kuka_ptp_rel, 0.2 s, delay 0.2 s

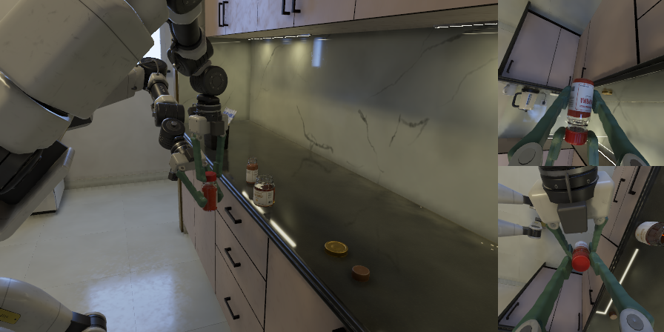R joints 170 -2 -121 104 -47 38 -97, 493 -4 159, 0 0 -100, 92 40 0, 37. L joints -44 143 60 131 -12 -20 96, 495 -8 88, 28 -77 -58, 94 34 0, 39. Torso joints 352. Camera 263 -875 477, 35 88 -31, 93 -36 3

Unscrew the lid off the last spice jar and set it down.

R: PTP_REL {A1 0.05, A2 0.45, A3 1.06, A4 -0.30, A5 -1.50, A6 0.46, A7 -18.57}
R: GRIP(27.7)
L: PTP_REL {A1 0.13, A2 -0.01, A3 0.05, A4 0.07, A5 -0.08, A6 -0.01, A7 0.12}
L: GRIP(0.3)
